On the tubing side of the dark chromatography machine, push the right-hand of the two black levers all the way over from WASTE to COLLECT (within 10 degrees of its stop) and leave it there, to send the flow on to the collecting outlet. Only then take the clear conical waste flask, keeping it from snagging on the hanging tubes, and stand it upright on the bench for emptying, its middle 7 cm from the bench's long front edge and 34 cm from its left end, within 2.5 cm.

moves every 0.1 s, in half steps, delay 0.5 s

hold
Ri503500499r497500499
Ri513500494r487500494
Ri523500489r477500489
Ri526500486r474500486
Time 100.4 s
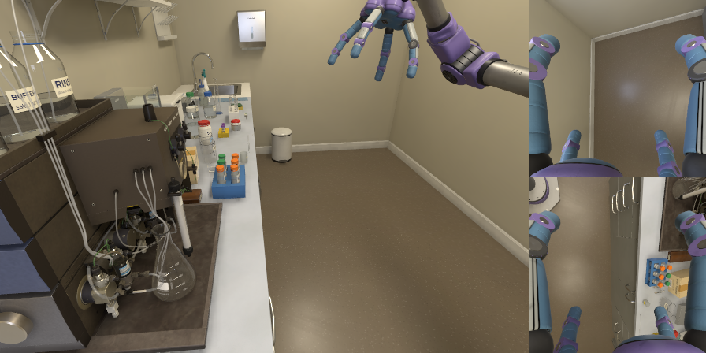C528 R570524450470592476424492564195t500390679i609500679m500609679r391500679 L589501154444575466438490578195t500610679i610500679m500390679r390500679

Ri521500486r479500486
Ri514500489r486500489
Ri509500493r491500493
hold
Rt500501500m500499500
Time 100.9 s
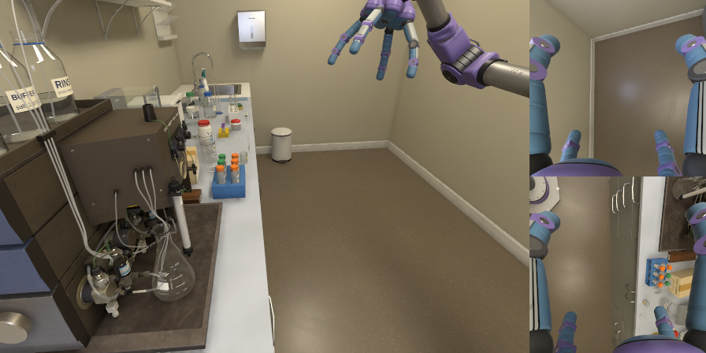C528 R570524450470592476424492564195t500390679i621500674m500609679r379500674 L589501154444575466438490578195t500610679i610500679m500390679r390500679

R486506497494502499500t500512500m500488500
R466514493484504501500
R443522491474504502500t500510500m500489500
R427528488468506501500t500506499m500490499
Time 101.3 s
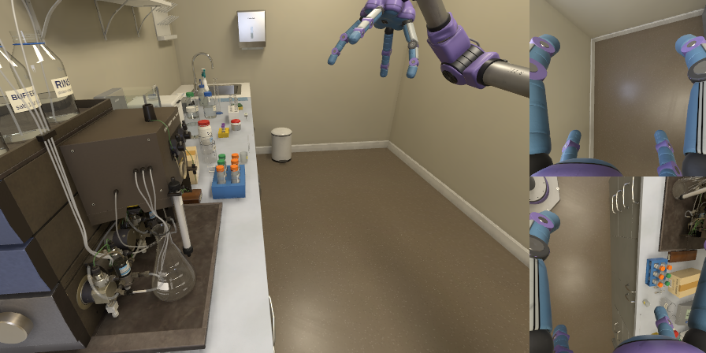C528 R570524450470592476424492564195t500390679i646500658m500609679r354500658 L589501154444575466438490578195t500610679i610500679m500390679r390500679

R411530484462508501500t500505500m500489500
R399532481458510500500t500506500m500489500
R395534479456512500500t500507500m500488500
R395534479456512500500t500508500m500489500
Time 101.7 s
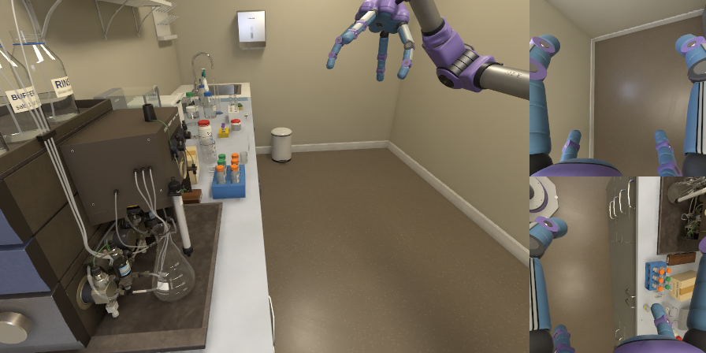C528 R565526449469590470425496566177t500402679i645500659m500598679r355500659 L589501154444575466438490578195t500610679i610500679m500390679r390500679

R393534481454512500500t500508500m500489500
R393536481452514500500t500508500m500488500
R395536481448518499500t500508500m500488500
R397536483446520501500t500508500m500488500
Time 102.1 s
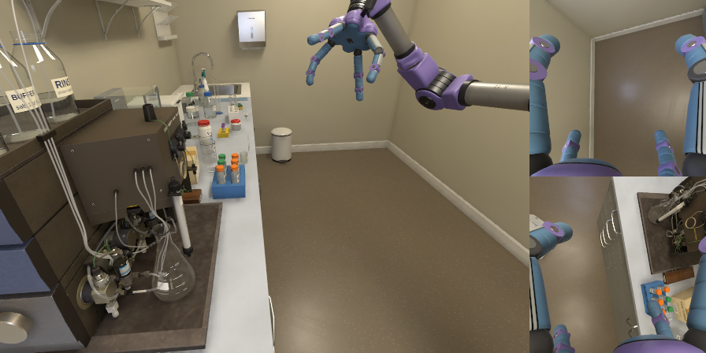C528 R546532445467578447429517569157t500409679i645500659m500585679r355500659 L589501154444575466438490578195t500610679i610500679m500390679r390500679

R401538483444522501500t500508500m500488500
R409540484444524501500t500508500m500488500
R419538487442524503500t500511500m500488500
R427536488442526503500t500512500m500487500
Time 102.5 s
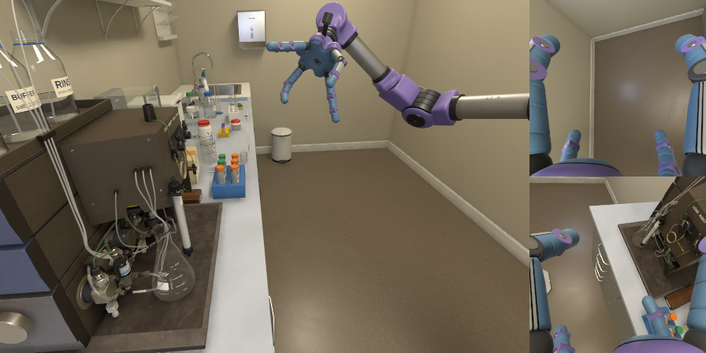C528 R526538440463560429435538566135t500418679i645500659m500573679r355500659 L589501154444575466438490578195t500610679i610500679m500390679r390500679

R435534490444528501500t500512500m500487500
R443530491444530501500t500512500m500487500
R451528492446532501500t500512500m500487500
R455524490446532499500t500512500m500494500
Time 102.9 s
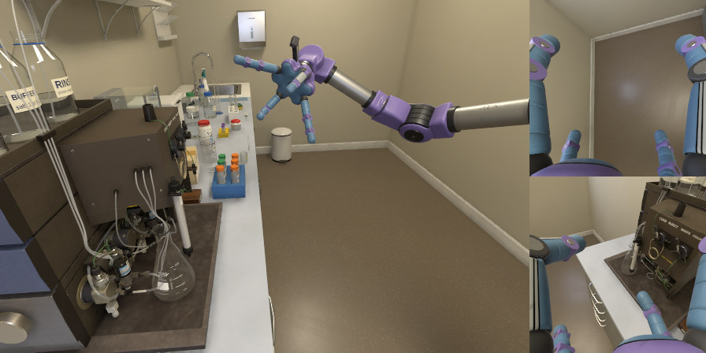C528 R503546435451524416445566552108t500430679i645500659m500557679r356500659 L589501154444575466438490578195t500610679i610500679m500390679r390500679

R459520488446532497500t500512500m500494500
R463520487446532495500t500512500
R467520487446532493500t500503500m500497499
R467518487447534491500t500508497i499500500m500486494r501500500
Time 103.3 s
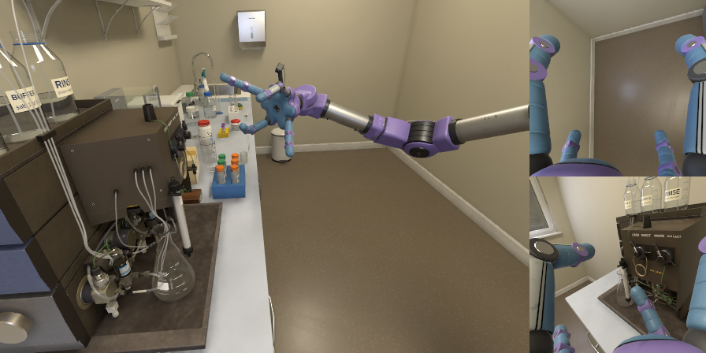C528 R489552432435491425453583530076t500445679i645500659m500541679r356500659 L589501154444575466438490578195t500610679i610500679m500390679r390500679

R469516487447534487500t500505500i501500498m500499500r498500498
R471512485447532485500t500510496i500500499m500488495r500500499
R473508486449532485500t500517492i499500500m500479488r501500501
R475504484449532483500t500499501i505500496m500506502r495500496
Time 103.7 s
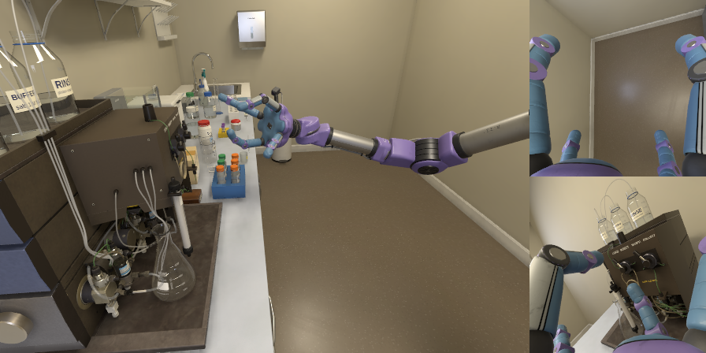C528 R480556431420468449460591506054t500461679i645500659m500534679r356500659 L589501154444575466438490578195t500610679i610500679m500390679r390500679

R477498486450530479500i505500495r495500496
R481494488450530479500i505500496r495500496
R483492490450528478500t500497502i505500496r497500497
R487488491450528476500
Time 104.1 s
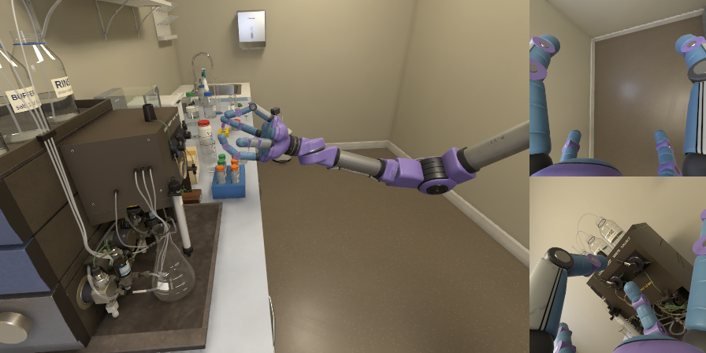C528 R473559429410463479466592481041t500467678i640500663m500528677r358500661 L589501154444575466438490578195t500610679i610500679m500390679r390500679

R489486493450526472500i505500496r498500498
R489486491451522468500r496500497
R489484489451518466500
R491484485451516464500r498500498
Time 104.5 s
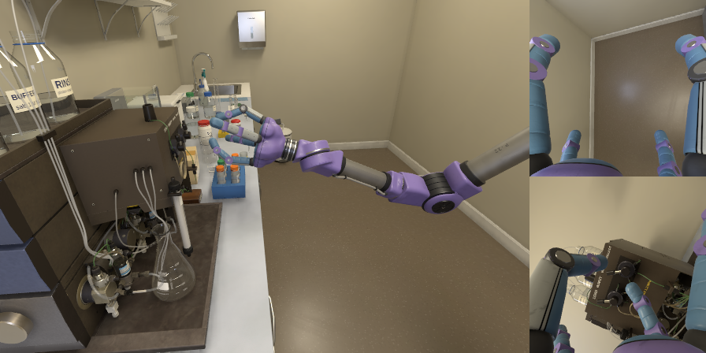C528 R467560427404476514472583452046t500466678i640500663m500532678r355500659 L589501154444575465438490578195t500610679i610500679m500390679r390500679

R493484483453514462500
R495484484453514460500
R499482486453512460500
R501480486455510460500
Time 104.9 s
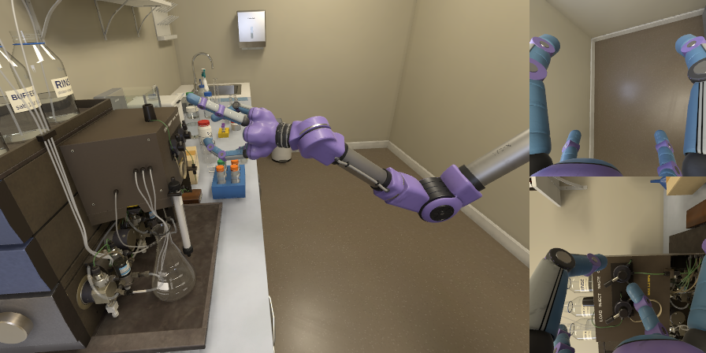C528 R465559426406501533477569431048t500466679i645500659m500533679r356500659 L589501154444575465438490578195t500610679i610500679m500390679r390500679

R503480488459510462500
R505482490465508467500
R507486493470506473500
R507488495478506480500
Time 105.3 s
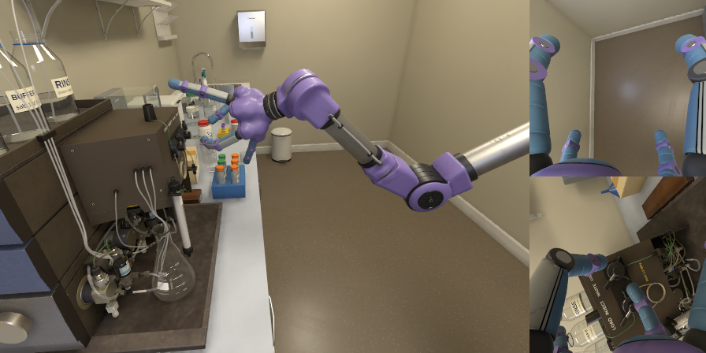C528 R464557423414538535484545412048t500466679i646500658m500534679r354500657 L589501154444575466438490578195t500610679i610500679m500390679r390500679

R502492496485504487500
hold
hold
hold
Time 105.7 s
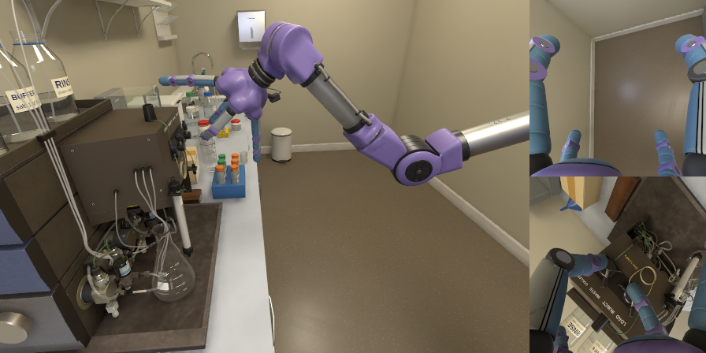C528 R465554419432570523486519403048t500466679i646500658m500534679r354500657 L589501154444575466438490578195t500610679i610500679m500390679r390500679

hold
R479502506
R459504510
R445504513
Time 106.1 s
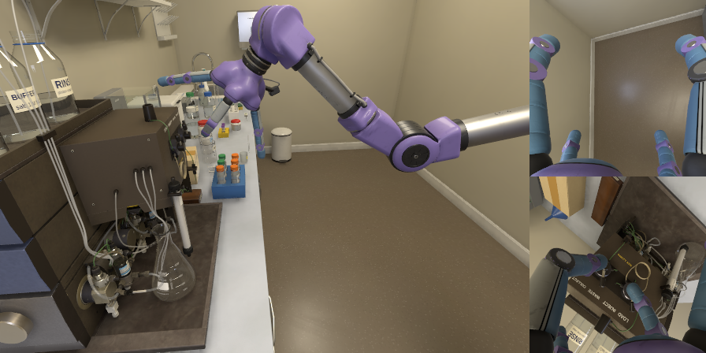C528 R466553418438577518485511402048t500466679i646500658m500534679r354500657 L589501154444575466438490578195t500610679i610500679m500390679r390500679

R443504513
R452502516
R466500517
R480492520
R492486521
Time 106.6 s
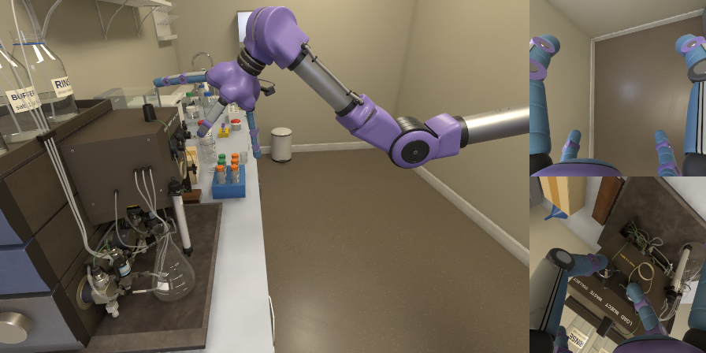C528 R461554420439577518485511402048t500466679i646500658m500534679r354500657 L589501154444575466438490578195t500610679i610500679m500390679r390500679

R498484522
R498486526
R497488530m497494498
R499490532m495490497
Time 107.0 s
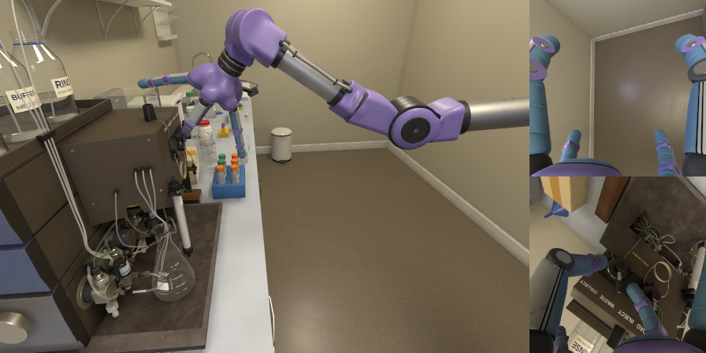C528 R452554422439577518485511402048t500466679i646500658m500534679r354500657 L589501154444575466438490578195t500610679i610500679m500390679r390500679

R499494534m494485496
R499498534m493482495
R501504532m493479494
R501506530m494478493
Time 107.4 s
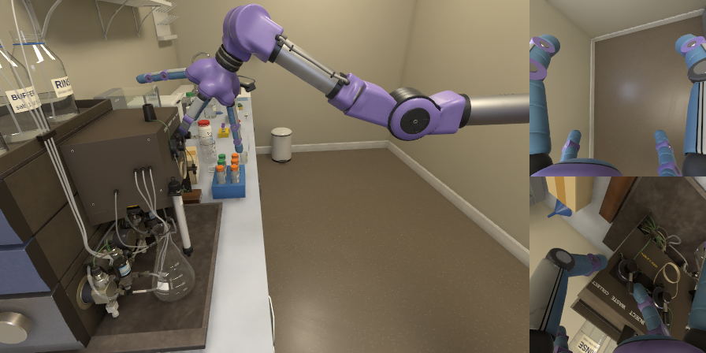C528 R450552427438577518485511402056t500466679i646500658m505542681r354500657 L589501153444575466438490578195t500610679i610500679m500390679r390500679

Rm495477492
R501504516m497476491
Rm501477491
Rm502478491
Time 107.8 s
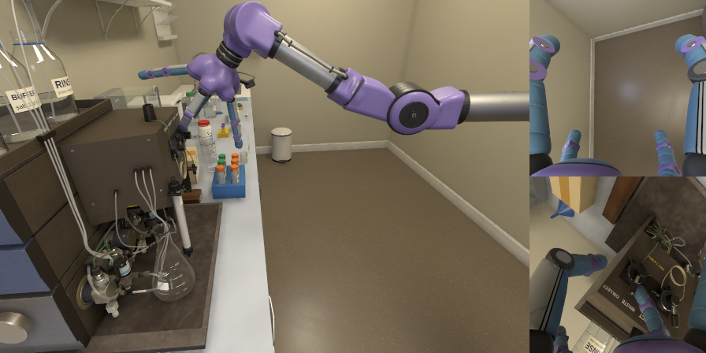C528 R450551431438577517486511402060t500466679i646500658m502545682r354500657 L589501153444575466438490578195t500610679i610500679m500390679r390500679

Rm502478491
R505502512m503478490
R507502517m505478490
R506502519m506479490
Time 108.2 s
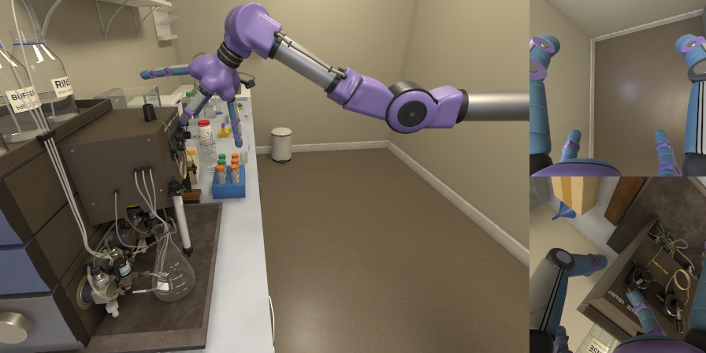C528 R450551434438576517485510402053t500466679i646500658m493539680r354500657 L589501153444575466438490578195t500610679i610500679m500390679r390500679

R508502521m508479490
R508502519m509478490
Rm510478490
Rm512477489
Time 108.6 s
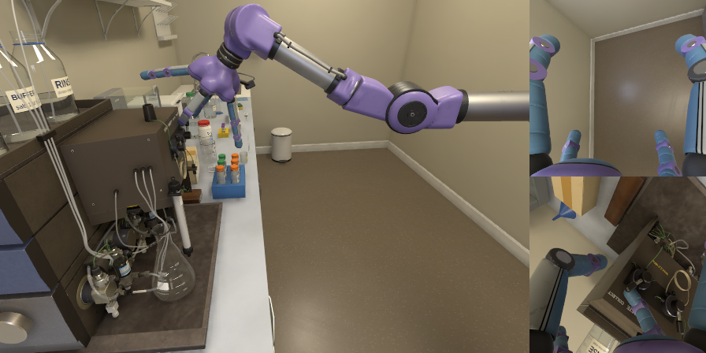C528 R450552434438576517485510402050t500466679i646500658m491536679r354500657 L589501153444575466438490578195t500610679i610500679m500390679r390500679

Rm513476489
Rm514476489
R509502513m515475488
R510496495
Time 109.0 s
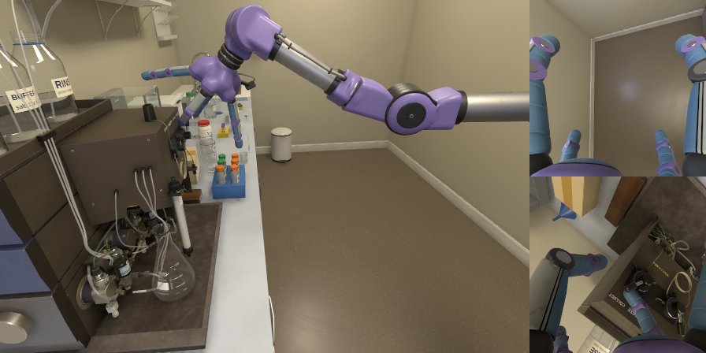C528 R450552435438576517485510402051t500466679i646500658m491536679r354500657 L589501153444575466438490578195t500610679i610500679m500390679r390500679

R516490475m516474487
R540488461m517476487
R560494461t500503500m513489494
R565502449502500502500t500506498i499500501m497507505r501500501
R566506436503502506500t500503500i500500499m492516510r501500500 L500500500
R561514421503504510500t500505498i498500502m493507505r502500502 L500500500
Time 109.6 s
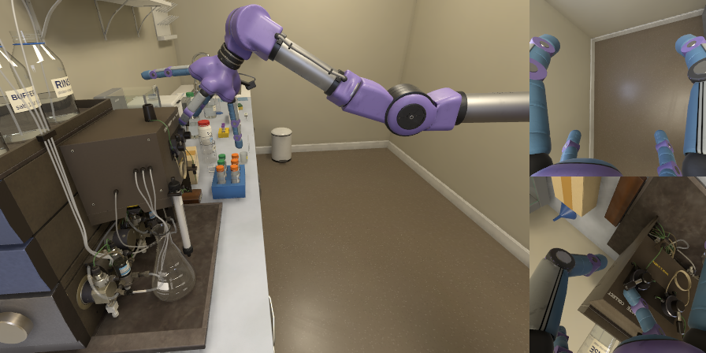C528 R450551433438576518484510402046t500466679i646500658m494532678r354500657 L588501154444575466438490578195t500610679i610500679m500390679r390500679

R552522412505504512500t500499501i501500499m496509505r499500499
R539532403505500514500
R529536400503494514500 L500500498
R523542402503488514500i502500498
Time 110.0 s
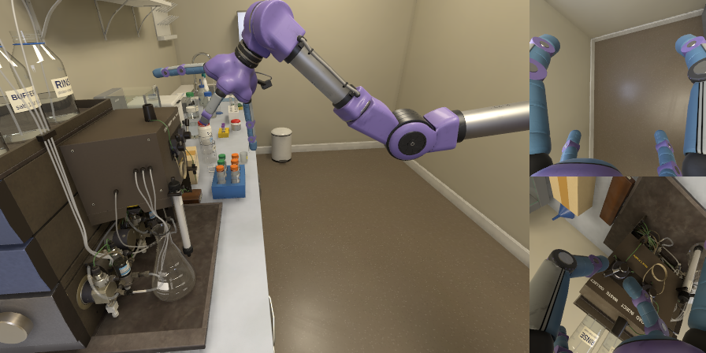C528 R462550424436575519484512402030t500470678i646500658m506519672r354500658 L589501154444575466438489578195t500610679i610500679m500390679r390500679

R517548403503484516500
R510554407503480516500
R506558410503476516500
R498562413503474514500
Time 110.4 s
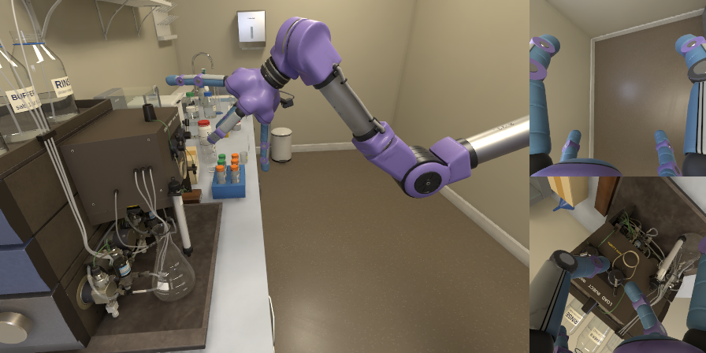C528 R472554405429567522482513402040t500470679i644500659m500530679r354500658 L589501154444575466438490578195t500610679i610500679m500390679r390500679

R491566419501476514500
R480568426501480514500
R470572435501486512500
R462566450501494508500
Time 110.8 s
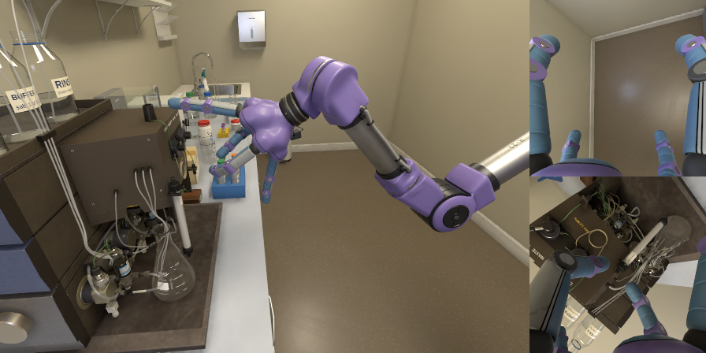C528 R474563387420559515491513401041t500470679i644500660m500530679r354500657 L589501153444575466438490578195t500610679i610500679m500390679r390500679

R459556466499500506500
R462544479500504504500
R467534489500506502500
R476520496
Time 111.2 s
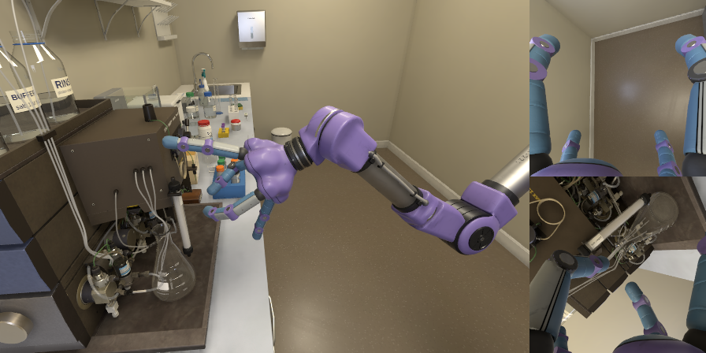C528 R471578367413549501507515401041t500470679i644500660m500530679r354500657 L589501154444575466438490578195t500610679i610500679m500390679r390500679

hold
R498500502500502500500
hold
R500500500
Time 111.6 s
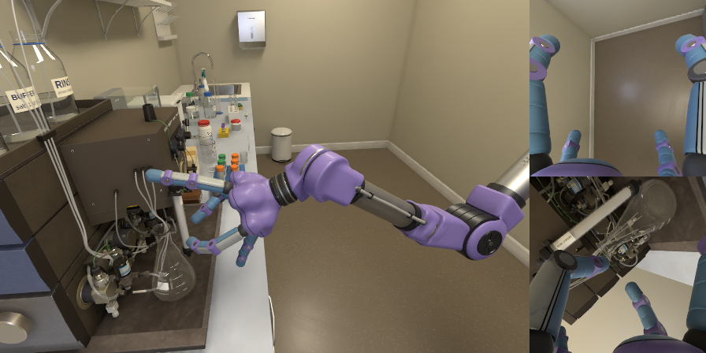C528 R463589360411546502506516401041t500470679i644500660m500531679r354500657 L589501154444575466438490578195t500610679i610500679m500390679r390500679

R498502500500502500500
R490506503500508500500
R475512506500518500500
R463520509500526500500
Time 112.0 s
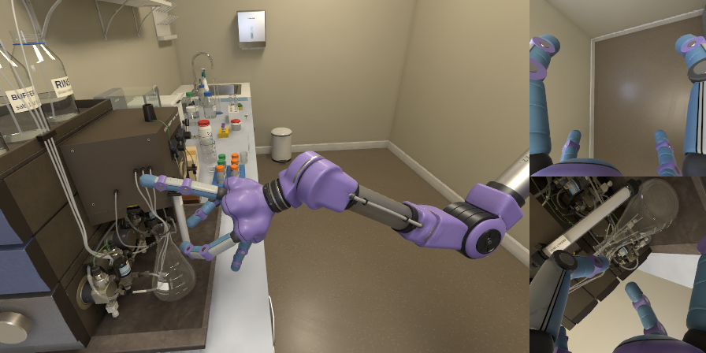C528 R461591360411546503504515401041t500470679i644500660m500531679r354500657 L589501154444575466438490578195t500610679i610500679m500390679r390500679

R457522508500532500500
R455524510500532500500
R455524512500532500500
R457522512502528500500
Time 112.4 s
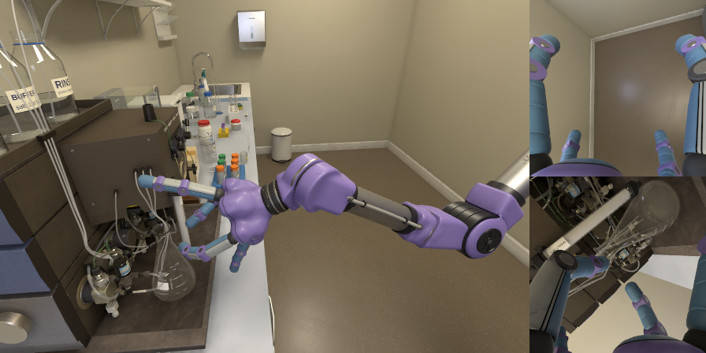C528 R459592361411546507500515401041t500470679i644500660m500531679r354500657 L589501154444575466438490578195t500610679i610500679m500390679r390500679

R465516509502522500500
R477510506500516500500
R488506505500510500500t500505500i502500498m500495500
hold
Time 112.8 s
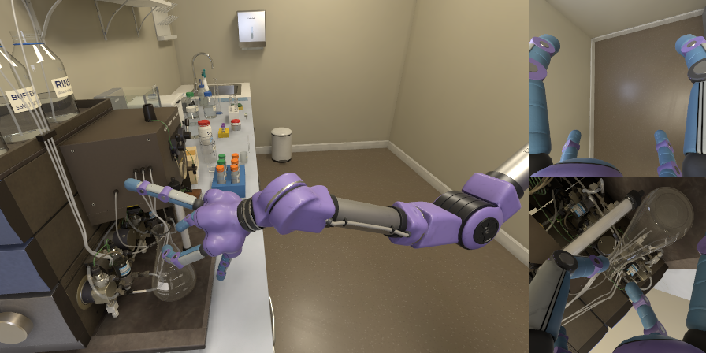C528 R450597364415546526479515404041t500470679i644500660m500531679r354500657 L589501154444575466438490578195t500610679i610500679m500390679r390500679

R496502502t500506500m500494500
Rt500500499m500494500
R498502500m500494500
Rt500505498m500495497r501500501
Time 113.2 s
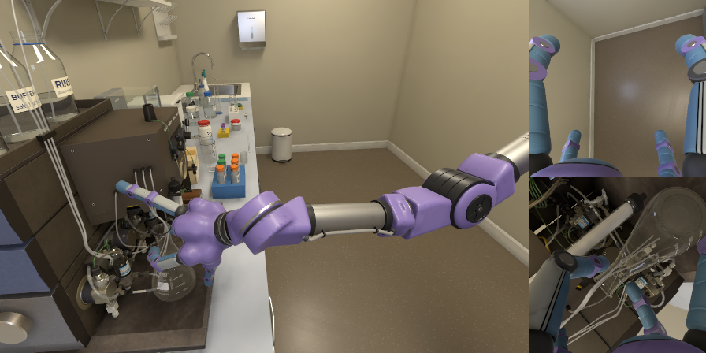C528 R444600366420545539464516408041t500470679i644500660m500530679r354500657 L589501154444575466438490578195t500610679i610500679m500390679r390500679

R498500502t500512495i500500499m500489493r506500505
Rt500517493i496500503m501482489r507500506
Rt500516492i493500506m501479488r508500506
Ri494500505r508500506
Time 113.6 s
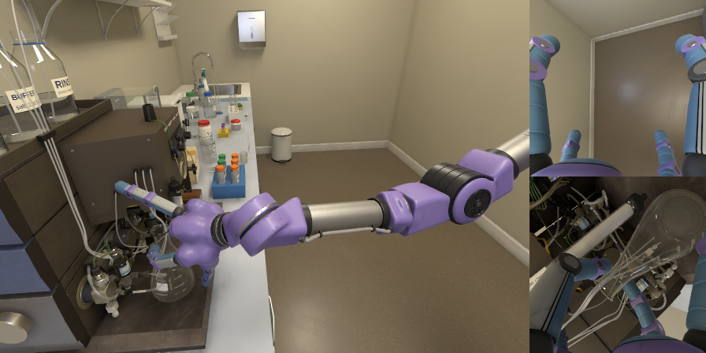C528 R443600366420545540464516408031t500474679i643500661m500524680r354500657 L589501154444575466438490578195t500610679i610500679m500390679r390500679

Ri495500503r508500506
Ri496500503r508500505
R505496494i498500501r508500505
R511488489i501500499r508500505
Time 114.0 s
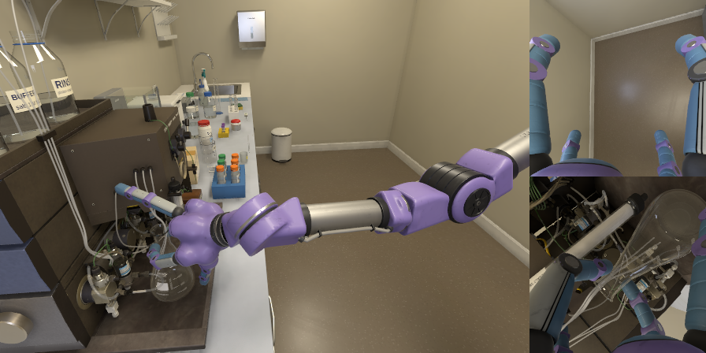C528 R443600367420545540464516408027t500477678i637500665m500523678r359500662 L589501154444575466438490578195t500610679i610500679m500390679r390500679

R518482483498494498500r508500505
R524480482498488498500i497500502r509500505
R528484482496484496500i495500503r508500504
R532488483494478495500
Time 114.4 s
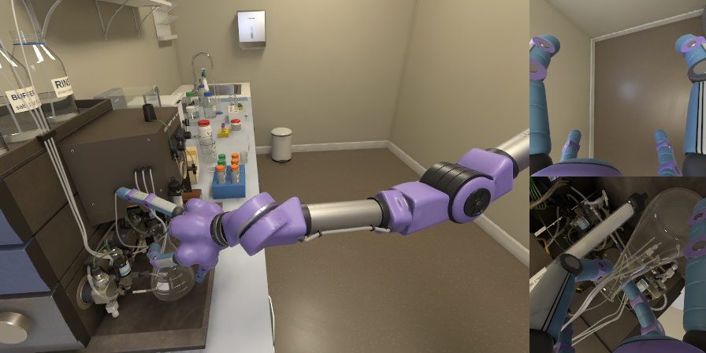C528 R443600367420545540464516408027t500477678i628500671m500523678r368500668 L589501154444575466438490578195t500610679i610500679m500390679r390500679

R536490481495474493500i498500501m498479488r504500502
R542492482493472491500i498500501
R546492476491470489500
R553494473489468487500
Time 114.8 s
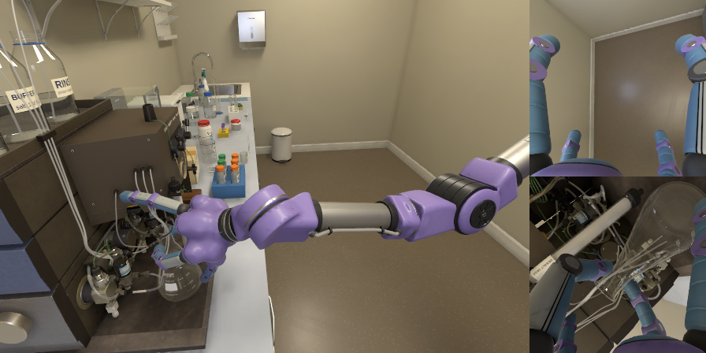C528 R447597363419547534469515406026t500477678i628500672m502523678r379500675 L589501154444575466438490578195t500610679i610500679m500390679r390500679

R557496469489466487500i498500501
R559496465487466487500
R560500461487464489500
R560502459489464491500
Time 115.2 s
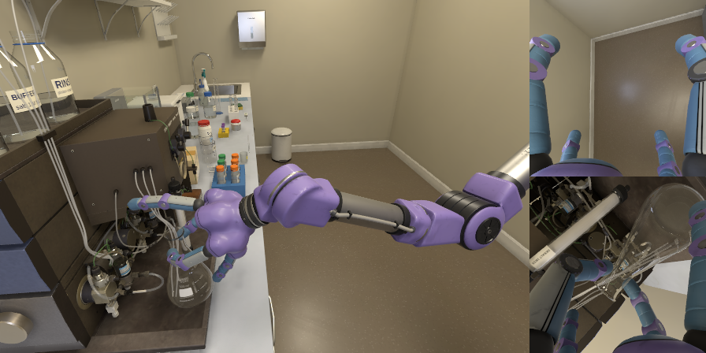C528 R454595359417552519486512402026t500477678i624500674m502523678r384500677 L589501154444575466438490578195t500610679i610500679m500390679r390500679

R558504457489464493500i498500501
R556504455488462495500
R552506458490464497500
R546506462492468497500
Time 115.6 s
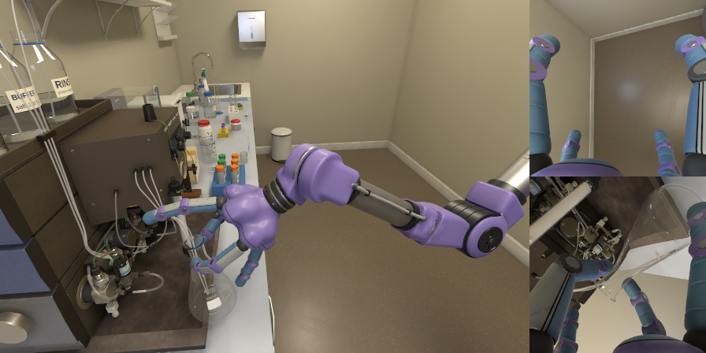C528 R468595350421560491513503401026t500477678i622500675m502523678r384500677 L589501154444575466438490578195t500610679i610500679m500390679r390500679

R539504463492470497500
R535506467492474497500
R528504474494478499500
R524504478494480499500
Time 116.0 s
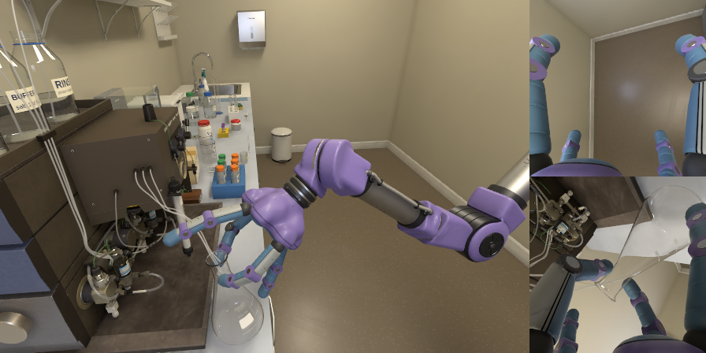C528 R480595340429562467539495408026t500477678i621500675m502523678r384500677 L589501154444575466438490578195t500610679i610500679m500390679r390500679

R518504481496484500500
R513504487496488500500
R509502491498492500500
R504500496
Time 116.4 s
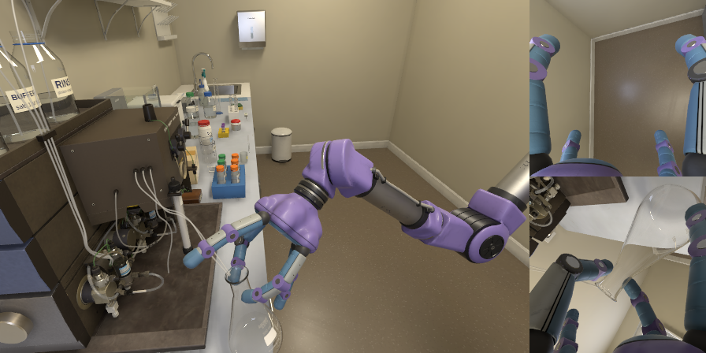C528 R489596332437560450556491418026t500477678i620500675m503523678r384500677 L589501154444575466438490578195t500610679i610500679m500390679r390500679

hold
hold
hold
hold
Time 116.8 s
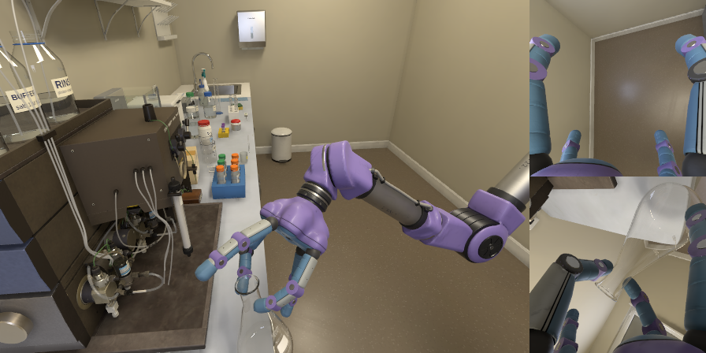C528 R493597329442558443564489424026t500477678i620500676m503523678r384500677 L589501154444575466438490578195t500610679i610500679m500390679r390500679

hold
R499500510502502504500
R496498522503506506500
R493498534505508510500
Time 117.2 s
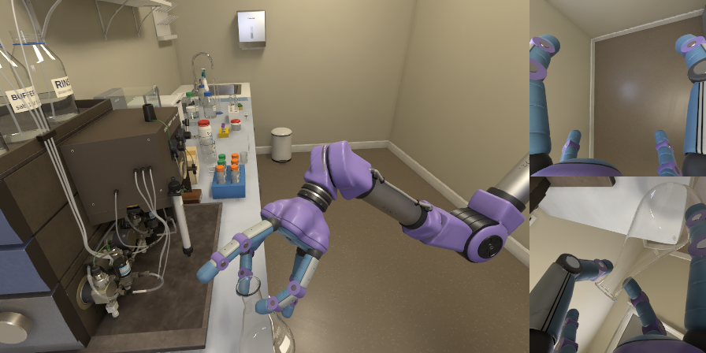C528 R493597328443558442565489425026t500477678i620500676m503523678r384500677 L589501154444575466438490578195t500610679i610500679m500390679r390500679

R493498539507510513500
R490500549511512515500
R487496557511516517500
R486500563511518517500
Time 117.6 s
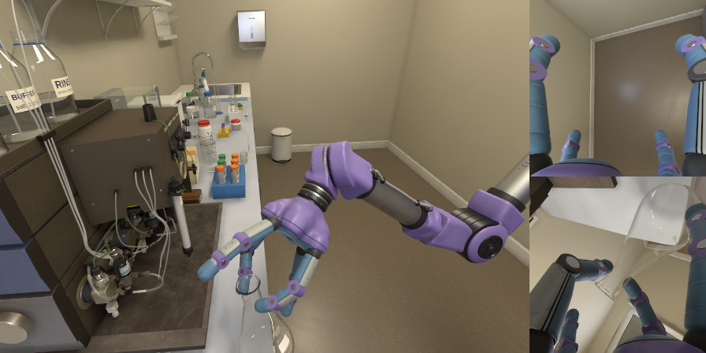C528 R493597329442558442565490425026t500477678i620500676m503523678r384500677 L589501154444575466438490578195t500610679i610500679m500390679r390500679

R486500563509520517500
R486502563509522515500
R486504563507522513500
R487506561503524508500
